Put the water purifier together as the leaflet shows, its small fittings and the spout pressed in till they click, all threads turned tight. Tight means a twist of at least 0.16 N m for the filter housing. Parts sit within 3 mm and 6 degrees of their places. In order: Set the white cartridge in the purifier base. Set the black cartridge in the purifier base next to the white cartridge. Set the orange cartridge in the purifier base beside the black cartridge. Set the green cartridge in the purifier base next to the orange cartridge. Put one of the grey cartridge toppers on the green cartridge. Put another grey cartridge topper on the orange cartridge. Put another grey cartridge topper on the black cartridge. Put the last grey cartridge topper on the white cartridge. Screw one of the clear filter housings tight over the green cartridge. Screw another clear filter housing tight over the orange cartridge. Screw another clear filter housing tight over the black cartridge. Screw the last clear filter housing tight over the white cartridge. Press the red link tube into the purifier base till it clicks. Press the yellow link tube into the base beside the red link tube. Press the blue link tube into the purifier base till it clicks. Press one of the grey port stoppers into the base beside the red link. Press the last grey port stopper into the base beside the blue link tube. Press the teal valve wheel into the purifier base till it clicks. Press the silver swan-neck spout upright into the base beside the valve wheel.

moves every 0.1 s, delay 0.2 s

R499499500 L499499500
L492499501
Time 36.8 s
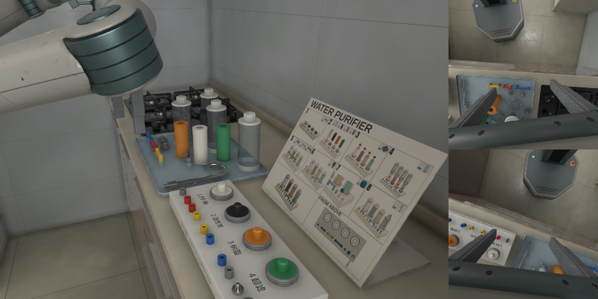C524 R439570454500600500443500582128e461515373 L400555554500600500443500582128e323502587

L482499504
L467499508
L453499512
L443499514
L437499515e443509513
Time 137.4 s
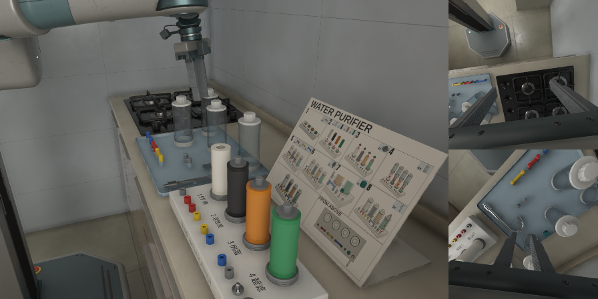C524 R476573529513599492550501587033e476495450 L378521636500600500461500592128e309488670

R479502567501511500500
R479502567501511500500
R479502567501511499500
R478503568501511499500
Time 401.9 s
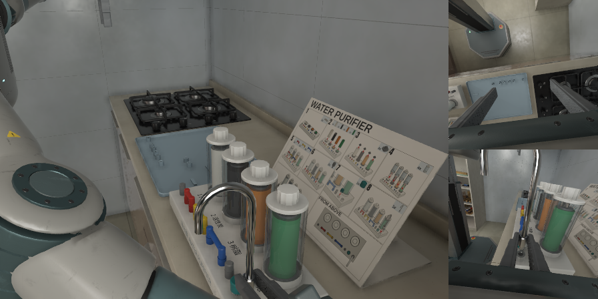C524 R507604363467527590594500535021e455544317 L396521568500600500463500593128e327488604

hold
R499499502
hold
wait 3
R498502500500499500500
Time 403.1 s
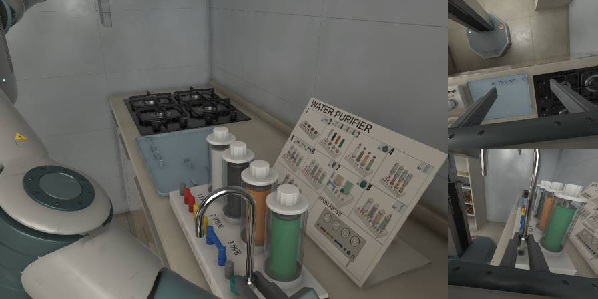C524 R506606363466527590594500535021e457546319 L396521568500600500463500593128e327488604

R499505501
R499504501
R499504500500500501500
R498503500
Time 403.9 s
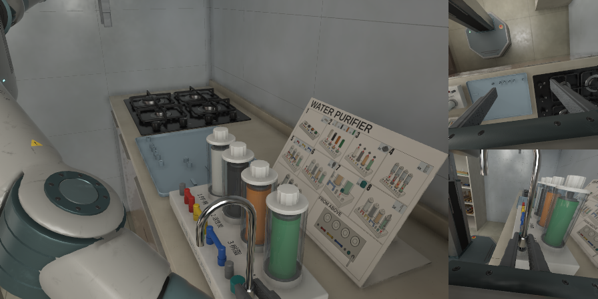C524 R506609363466526590594500535021e458549322 L396521568500600500463500593128e327488604

R497500500
R496500499
R497500499
R498500498
R499500498
R500500499
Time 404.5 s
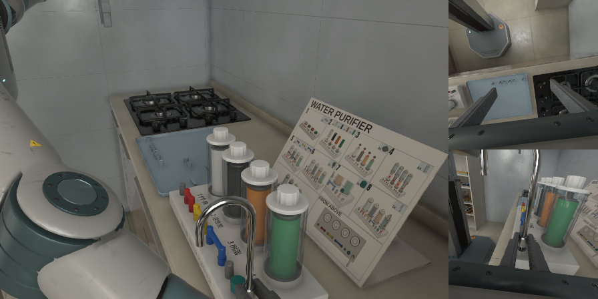C524 R506609363466526590594500535021e458549322 L396521568500600500463500593128e327488604

R501500500
R500500502
hold
R498498503
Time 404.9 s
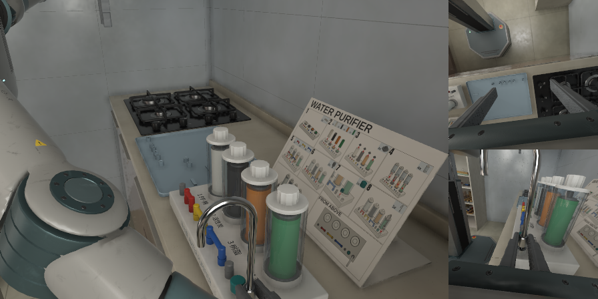C524 R507610363466527590594501535021e459550323 L396521568500600500463500593128e327488604

R497498503
R496498503
R496499502
R495499501
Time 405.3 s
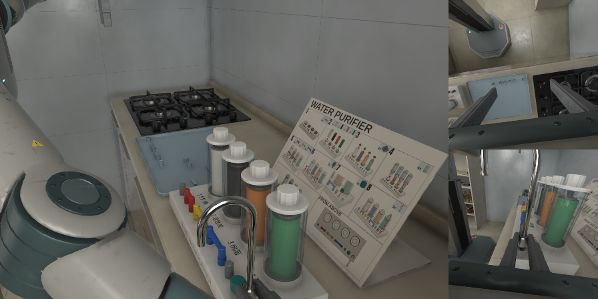C524 R507610363466527590594500535021e458549322 L396521568500600500463500593128e327488604

R495499500
R495499499
R497499500
hold
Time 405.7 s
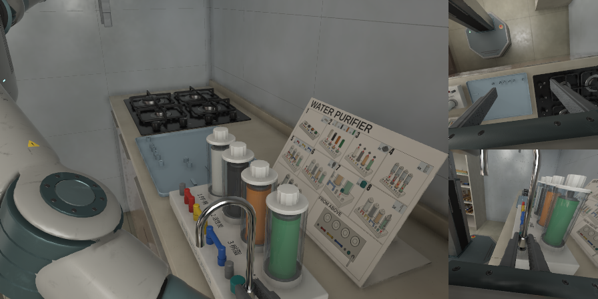C524 R507610363467527590594500535021e457549321 L396521568500600500463500593128e327488604

R498499501
hold
hold
hold
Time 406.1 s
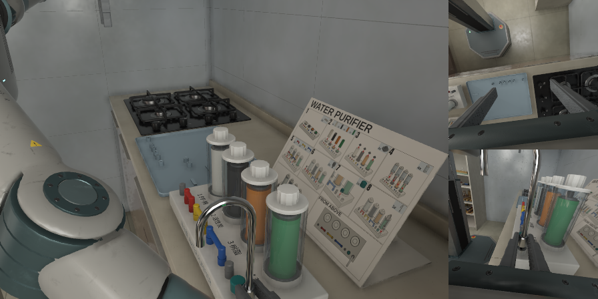C524 R507610363466527590594500535021e458549322 L396521568500600500463500593128e327488604

R498503501
R498507501
R498511501
R498513500
R498513500
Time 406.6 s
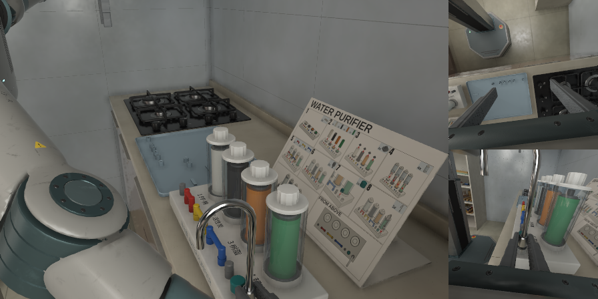C524 R507611363466527590594500535021e459551324 L396521568500600500463500593128e327488604

R498515501
R498515501
hold
hold
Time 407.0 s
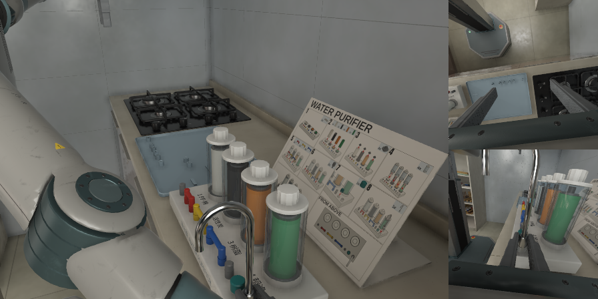C524 R507612363466524591594500535021e462554331 L396521569500600500463500593128e327488604

hold
hold
R498510500
R498505500
R498500500
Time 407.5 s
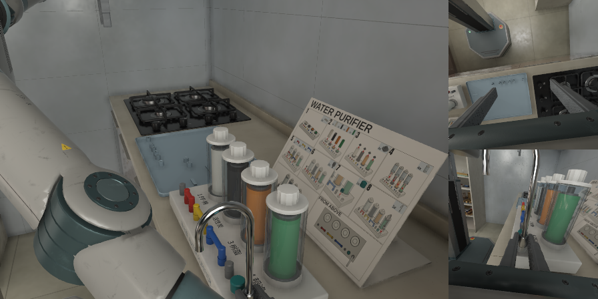C524 R507612363466523591594500535021e462555332 L396521569500600500463500593128e327488604

R498496500
R498495500
hold
hold
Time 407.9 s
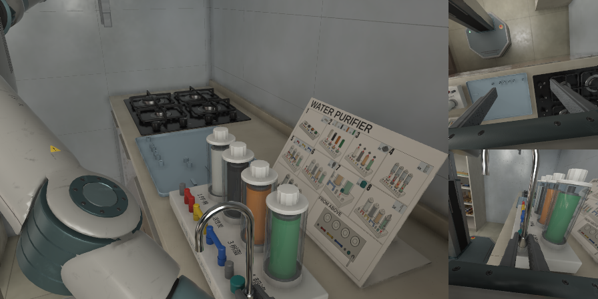C524 R507612363466525591594500535021e459552326 L396521568500600500463500593128e327488604

hold
hold
R498495500500500500521
hold
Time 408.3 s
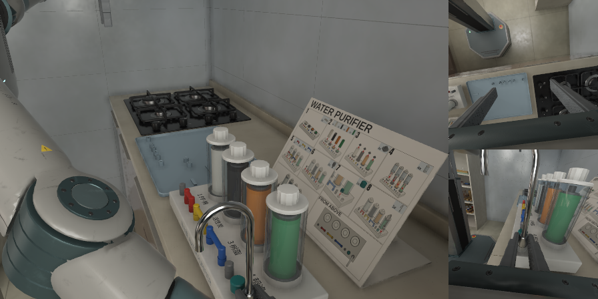C524 R507612363466527590594500535021e459551324 L396521568500600500463500593128e327488604

hold
R498500501500500500500
hold
hold
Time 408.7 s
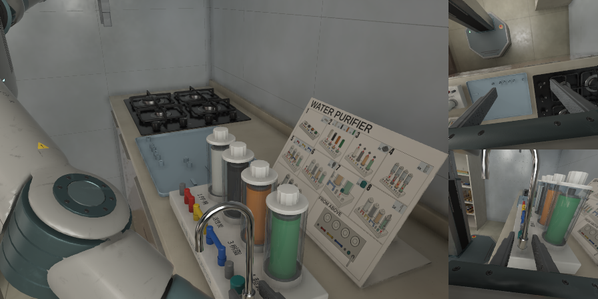C524 R506611363466527590594500535042e459551324 L396521568500600500463500593128e327488604

R499499500
hold
hold
hold
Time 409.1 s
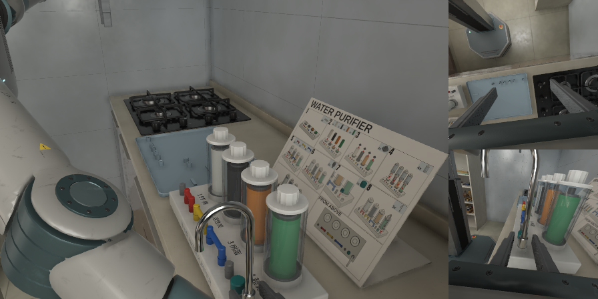C524 R506611363466526590594500535042e459551324 L396521568500600500463500593128e327488604

R503495490498500499500
R507490479495500498500
R511478467492500497500
R513467461489500496500
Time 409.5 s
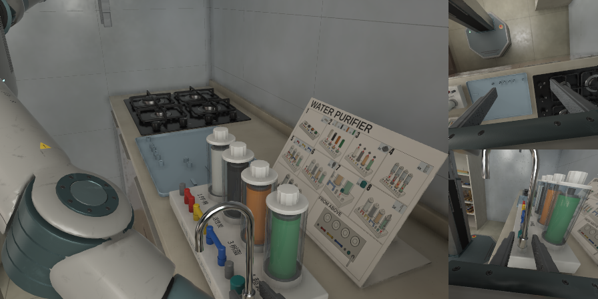C524 R508610360466529589594500535042e460550325 L396521568500600500463500593128e327488604

R513455460488500495500
R513448461487500495500
R512446464487500495500
R511448467488500495500
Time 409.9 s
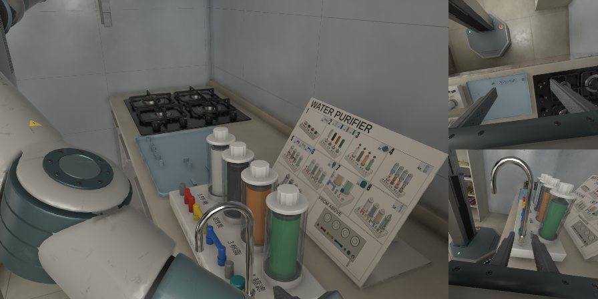C524 R513596347468542585594500535042e460539319 L396521568500600500463500593128e327488604

R509456473490500496500
R506465480493500497500
R503478488
R501488494498500499500
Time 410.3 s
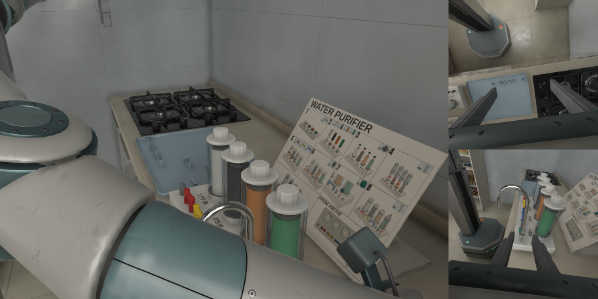C524 R516583339470553579593500536042e458528313 L396521568500600500463500593128e327488604

hold
hold
hold
hold
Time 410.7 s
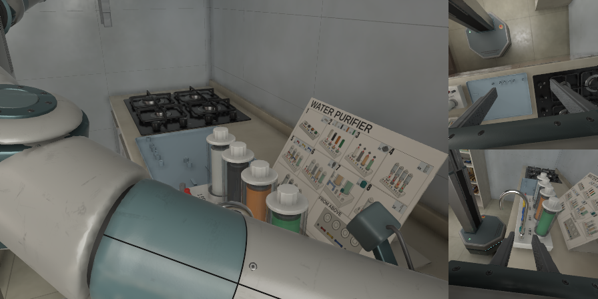C524 R516581337470554579593500536042e458526312 L396521568500600500463500593128e327488604

hold
hold
hold
hold
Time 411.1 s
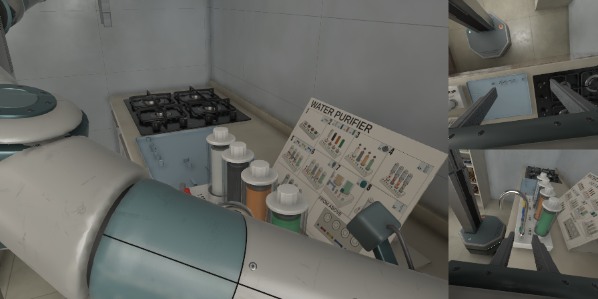C524 R516581337470554579593500535042e458526312 L396521568500600500463500593128e327488604

hold
hold
hold
